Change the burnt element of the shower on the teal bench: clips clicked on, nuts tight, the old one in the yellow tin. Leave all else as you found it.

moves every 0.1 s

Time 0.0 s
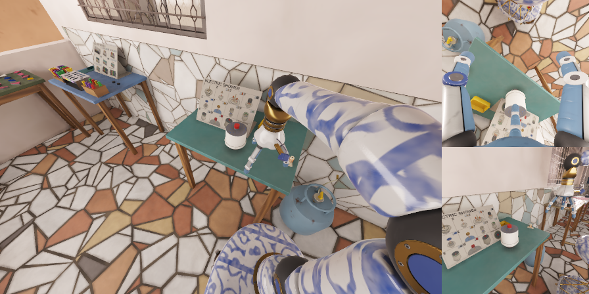C549 R535607334500600501406500534142t500418647i571541647m429541647e542532253

hold
B502501500
B509505500
B518510500
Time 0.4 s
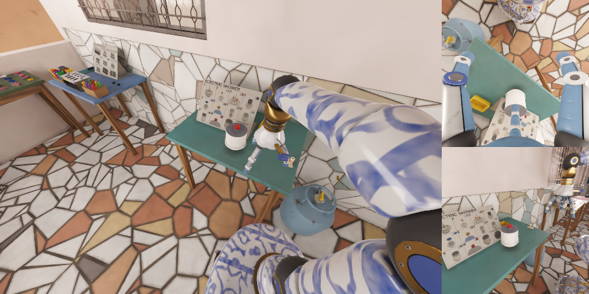C548 R535607334500600501406499534142t500418647i571541647m429541647e542532253

B526515500
B532518500
B538521499
B542524499
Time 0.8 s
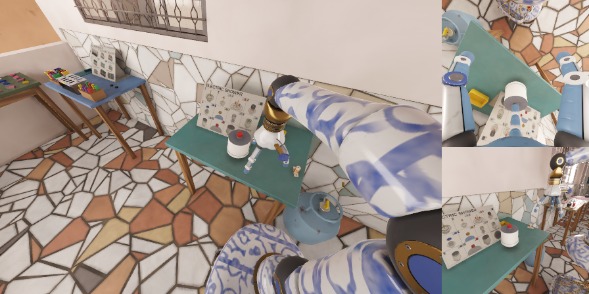C549 R535607334500600501406500534142t500418647i571541647m429541647e542532251

B543525500
B543524500
B541523499
B537521499
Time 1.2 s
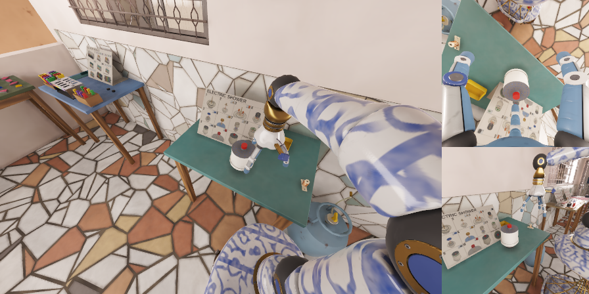C549 R535607334500600500406500534142t500418647i571541647m429541647e542532251

B531518500
B523513500
B515508500
B507504500
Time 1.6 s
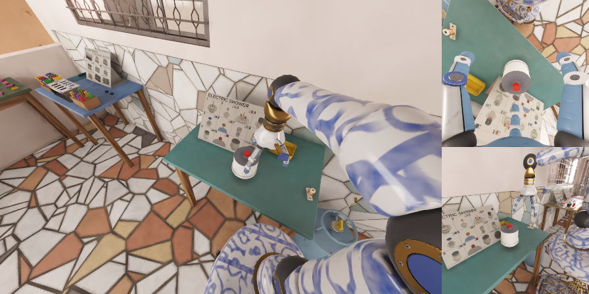C549 R535607334500600500406500534142t500418647i571541647m429541647e542532253

hold
hold
hold
hold
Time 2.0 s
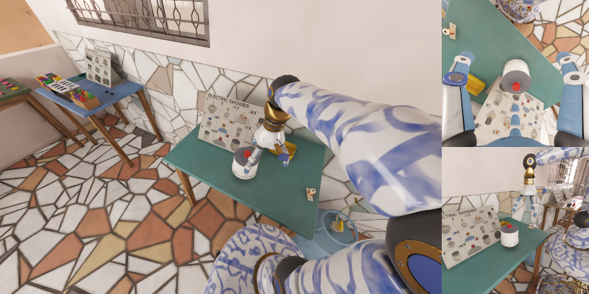C549 R535607334500600500406500534142t500418647i571541647m429541647e542532253

hold
R499503507t500503500i498499500m502499500
R497506515t500508500i493496500m507496500
R495509521t500512500i490494500m510494500
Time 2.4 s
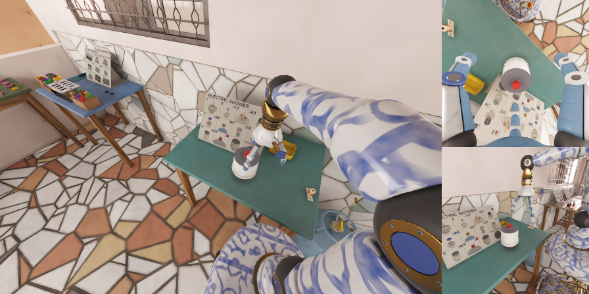C549 R535609338500600500406500534136t500424647i566538647m434538647e542533257

R495510523t500510500i491495500m509495500
R495509522t500508500i491495500m509495500
R496508519500501500500t500506500i491495500m509495500
R497505513501507500500t500505500i491495500m509495500
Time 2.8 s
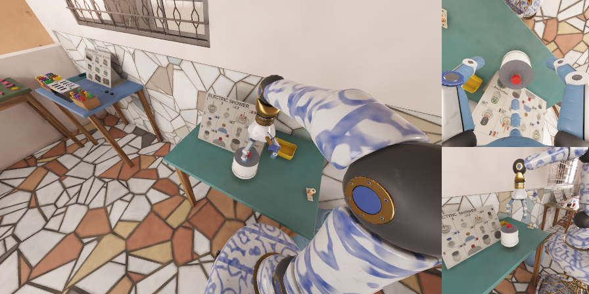C549 R533613347500600500407500536110t500435647i554531647m446531647e541534267

R498503508501514500500t500506500i491495500m509495500
R499502505501517500500t500507500i491495500m509495500
R499502506500518500500t500507500i491494500m509494500
R499503506500519500500t500508500i490494500m510494500
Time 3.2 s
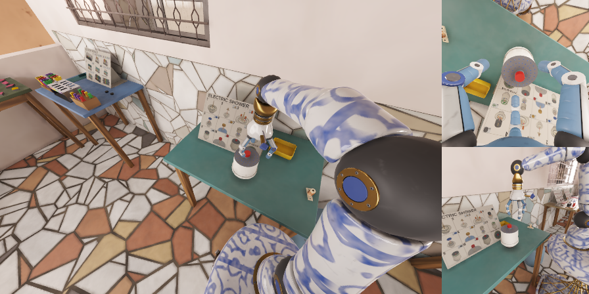C549 R532614350500600500419500558089t500443647i543525647m456525647e541535270

R499503506500519500500t500508500i490494500m510494500
R499502505500518500500t500508500i490494500m510494500
R499502505500518500500t500508500i489494500m511494500
R499503506501518500500t500510500i490495500m510495500
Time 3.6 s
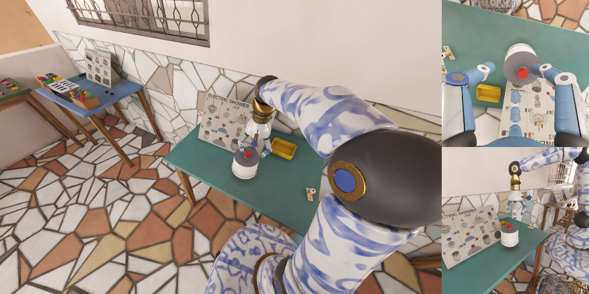C549 R532615352500600500438500578063t500454647i531518647m469518647e540536273

R499503505501518500500t500512499i495497499m505497499
R499503505500518500500t500512499i497498499m503498499
R499503505500518500500t500504499i493496498m507496498
R499503505500518500500t500517494i475486488m525486488
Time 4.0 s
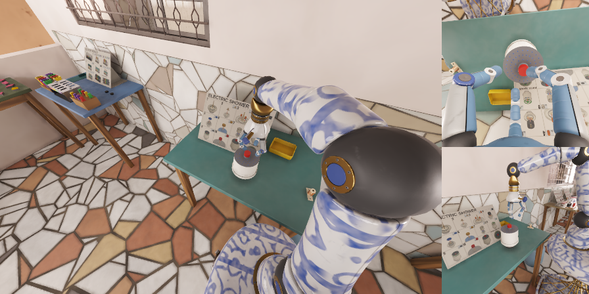C549 R531617354500600500461500592044t500465646i524514646m476514646e540536275

R499503505500518500500t500503500i500500501m500500501
R499503505500518500500t500501502i507504503m493504503
R499503505500518500500t500496503
R499503505500518500500
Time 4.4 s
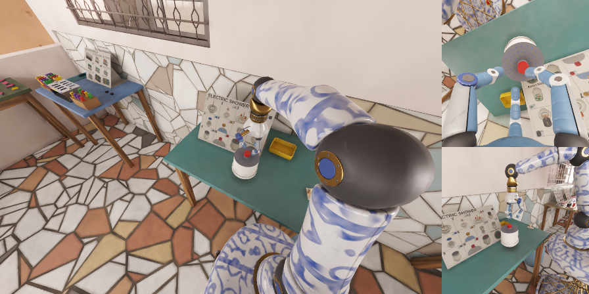C549 R531618357500600500487500599043t500469646i525514647m475514647e539537277

R499504505500518500500
R499504505501517500500
R499504505501517500500
R499504504500518500500
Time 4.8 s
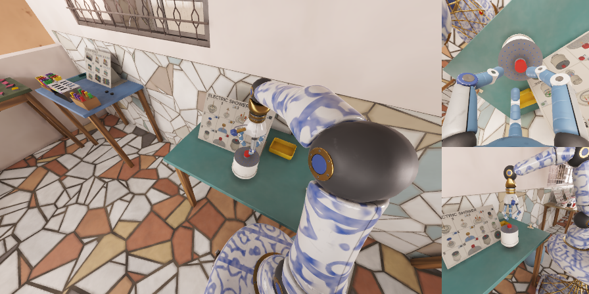C549 R530620359500600500514500599044t500469646i526515647m474515647e538538280

R499504504500518500500
R499504504500518500500
R499504504500518500500
R500505504500518500500
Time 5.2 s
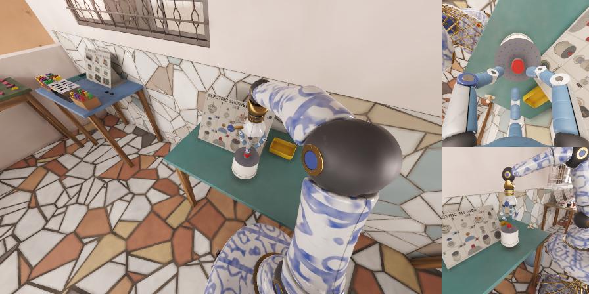C549 R530622360500600500541500591044t500469646i526515647m474515647e537539282

R500505503500518500500
R499505502500518500500
R499506502501518500500
R500506502501518500500
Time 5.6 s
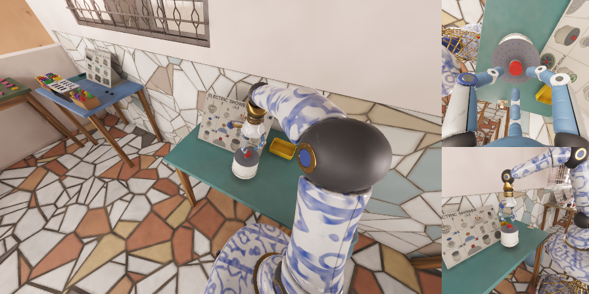C549 R530624362500600500564500577044t500469646i526515647m474515647e536540283

R500506502500518500500
R499506501500518500500
R500506501500516500500
R500503500500510500500
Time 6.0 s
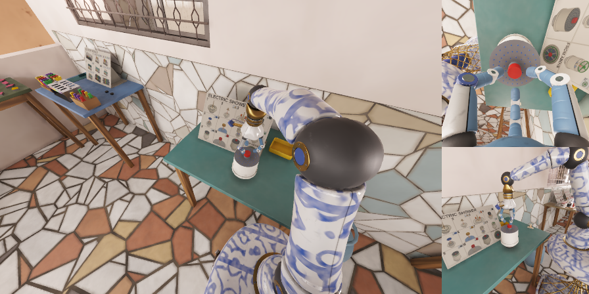C549 R530627362500600500581500559044t500469646i526515647m474515647e535540285

hold
hold
hold
R501508499
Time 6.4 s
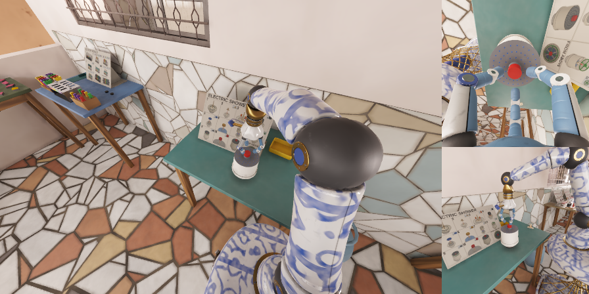C549 R529627362500600500582500558044t500469646i526515647m474515647e535540285

R501516499
R500519499
R500518499
R500511499
